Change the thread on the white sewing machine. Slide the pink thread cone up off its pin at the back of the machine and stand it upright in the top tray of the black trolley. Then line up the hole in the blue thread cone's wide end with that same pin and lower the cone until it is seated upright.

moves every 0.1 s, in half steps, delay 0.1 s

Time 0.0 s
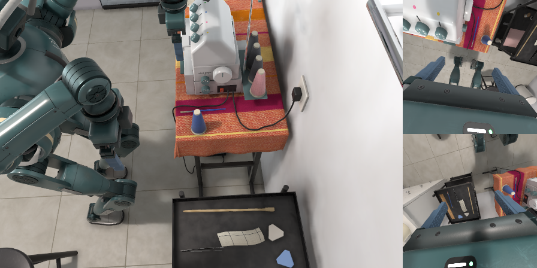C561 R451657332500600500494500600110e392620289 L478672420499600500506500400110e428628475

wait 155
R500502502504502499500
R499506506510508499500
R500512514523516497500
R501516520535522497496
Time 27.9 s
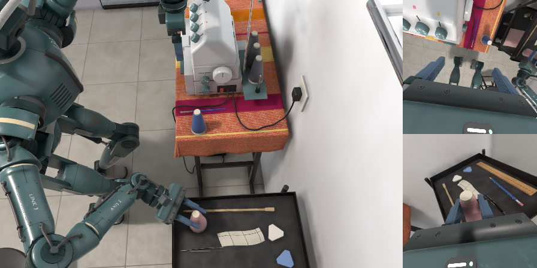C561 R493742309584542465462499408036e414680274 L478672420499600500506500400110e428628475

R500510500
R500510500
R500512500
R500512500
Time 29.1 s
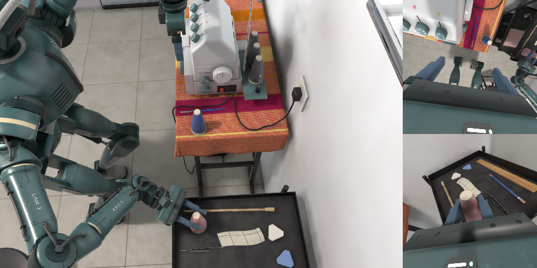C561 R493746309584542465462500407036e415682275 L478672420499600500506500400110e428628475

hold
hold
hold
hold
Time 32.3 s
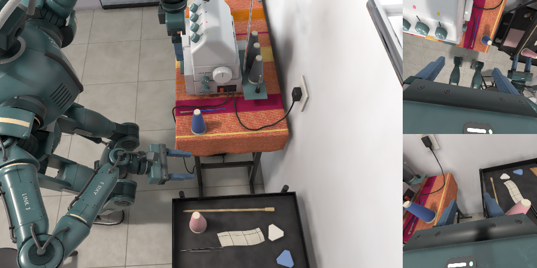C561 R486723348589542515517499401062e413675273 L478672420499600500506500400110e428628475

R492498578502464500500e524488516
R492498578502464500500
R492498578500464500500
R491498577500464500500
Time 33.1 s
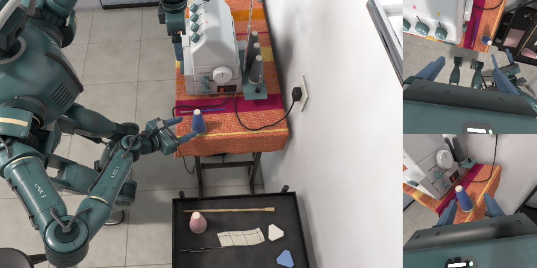C561 R483722382568542560566500425062e426672282 L478672420499600500506500400110e428628475

R494498540500482500500
R497500520500490500500
hold
R500500502
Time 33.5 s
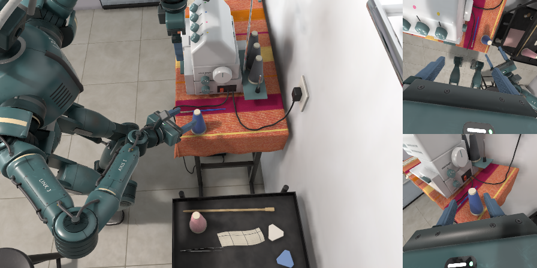C561 R482722390560542568575500434062e430671286 L478672420499600500506500400110e428628475

R500500500
hold
hold
hold
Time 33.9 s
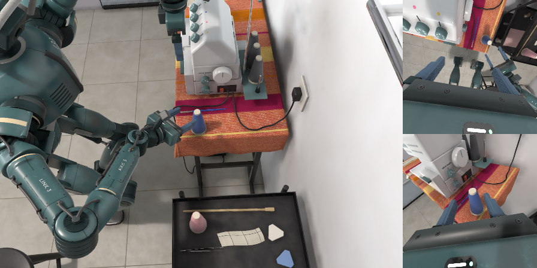C561 R482722390560542568575500434062e430671286 L478672420499600500506500400110e428628475

hold
hold
hold
hold
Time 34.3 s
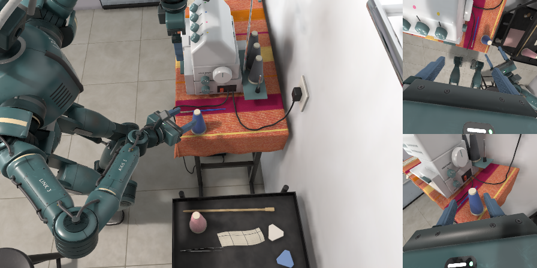C561 R482722390560542568575500433062e430671286 L478672420499600500506500400110e428628475

hold
hold
hold
hold
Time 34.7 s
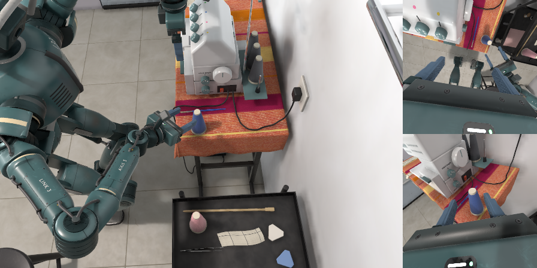C561 R482722390560542568575500433062e430671286 L478672420499600500506500400110e428628475

hold
hold
hold
hold
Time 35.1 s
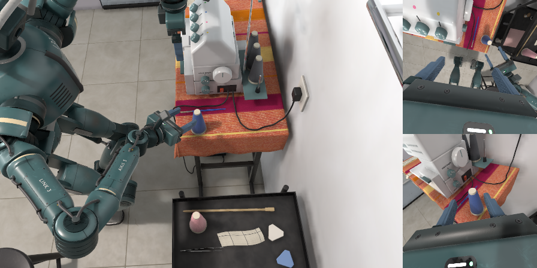C561 R482722390560542568575500433062e430671286 L478672420499600500506500400110e428628475

hold
R507510507
R518522515500500500495
R527534520
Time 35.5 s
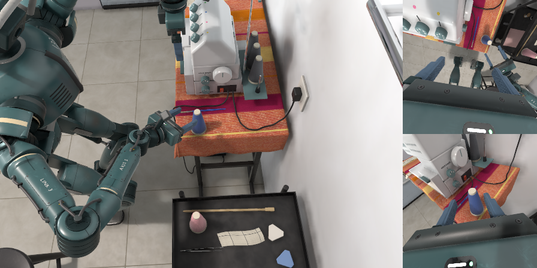C561 R484724391560543567575500433060e432673288 L478672420499600500506500400110e428628475

R533540525500500500496
R530538527
R527532524
R521526519
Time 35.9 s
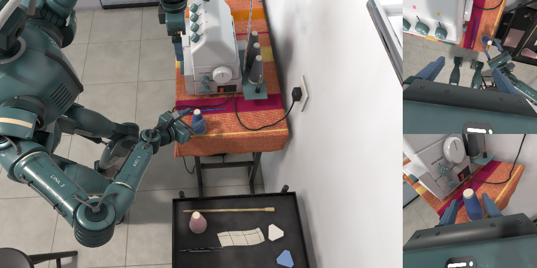C561 R490732396560543567575500434056e437678293 L478672420499600500506500400110e428628475

R516520516
R509508509
R502502502
hold
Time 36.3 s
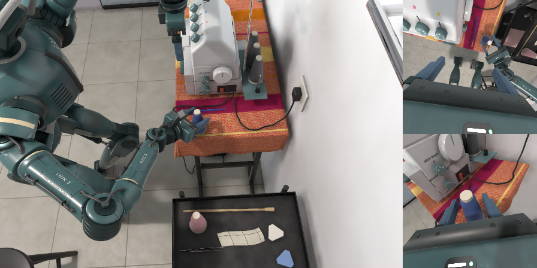C561 R493735399560543567575500433056e439681297 L478672420499600500506500400110e428628475

R500500500500500500472
hold
hold
hold
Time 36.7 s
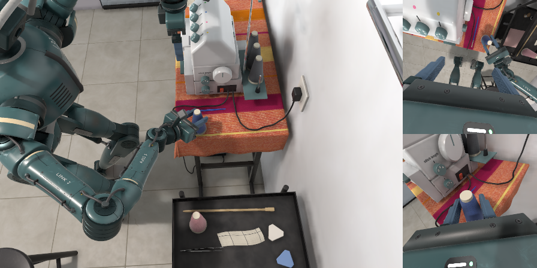C561 R493735399560543567575500433037e439681297 L478672420499600500506500400110e428628475

hold
hold
hold
hold
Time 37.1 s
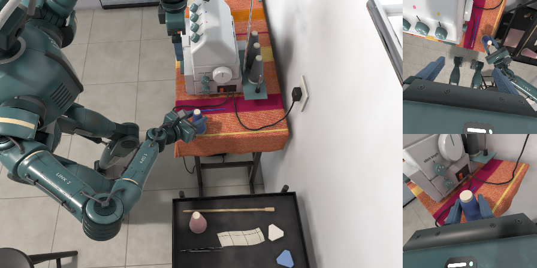C561 R493735399560543567575500433036e439681297 L478672420499600500506500400110e428628475

hold
hold
hold
R506482503
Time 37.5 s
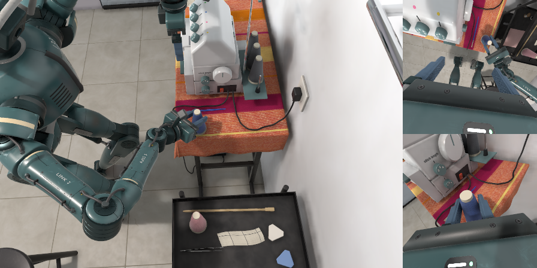C561 R493735399560543567575500433036e439681297 L478672420499600500506500400110e428628475

R513460506
R522436513
R534420519
R551416526
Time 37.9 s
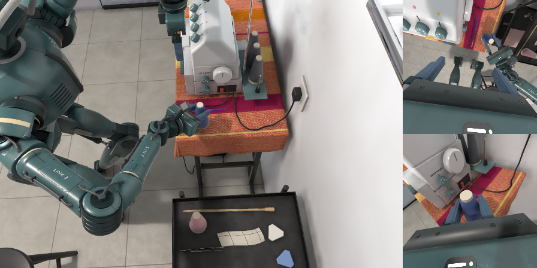C561 R496725401560542568575500434036e441674299 L478672420499600500506500400110e428628475

R564420534
R573430539498500500500
R579438540
R581438542
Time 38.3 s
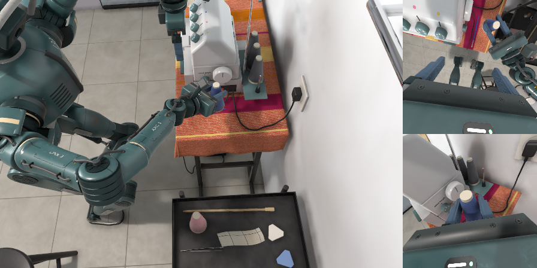C561 R511708409560543568575500434036e444656310 L478672420499600500506500400110e428628475

R581438542
R583442543
R585450543500502500500
R586466545
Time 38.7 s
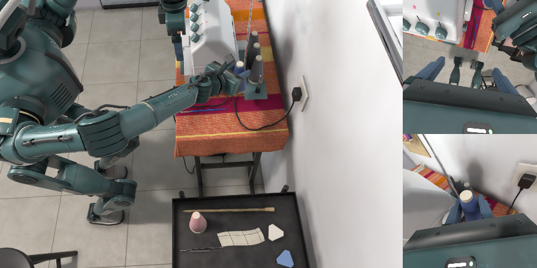C561 R529694418560542568575500434036e446643330 L478672420499600500506500400110e428628475

R584482545
R565496536e514552581
R543504525e513552546
R523506507
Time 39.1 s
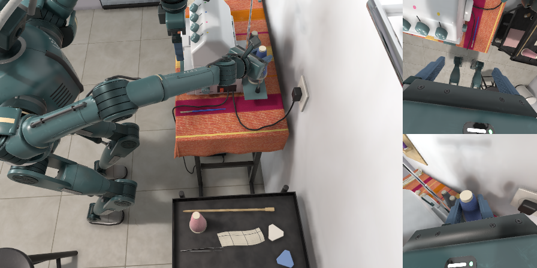C561 R544690427560542568575500434036e447647354 L478672420499600500506500400110e428628475

R508504501
hold
hold
hold
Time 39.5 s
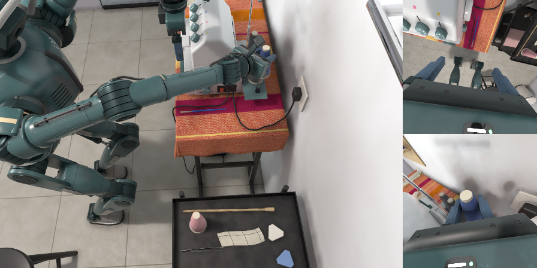C561 R546691428560542568575500434036e448651356 L478672420499600500506500400110e428628475

hold
hold
hold
R498520500
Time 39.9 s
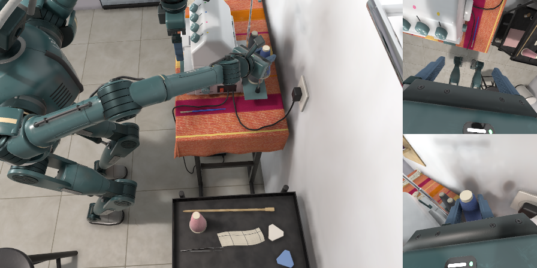C561 R546691428560542568575500434036e448651356 L478672420499600500506500400110e428628475

R498540500
R498554502e515540482
R498560502e517550478
R500562500
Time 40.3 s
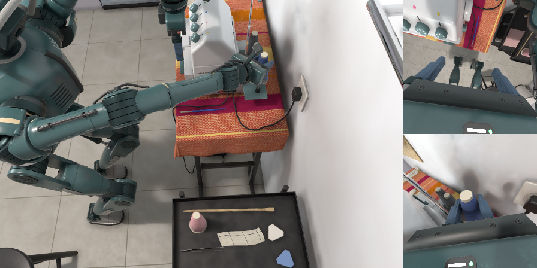C561 R546700428560543568575500434036e450656354 L478672420499600500506500400110e428628475

R500558500
R500550500
R500540500
R500530500
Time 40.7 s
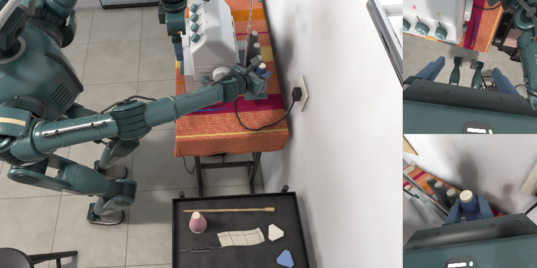C561 R546712428560543567575500433036e452666352 L478672420499600500506500400110e428628475

R498526502
R498522502
R500518500
R500512500
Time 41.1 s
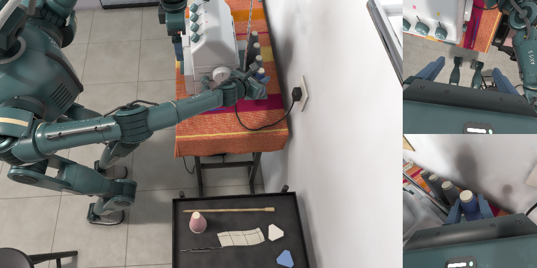C561 R546718428560543567574500433036e453671353 L478672420499600500506500400110e428628475

hold
R500504500500498500500
hold
hold
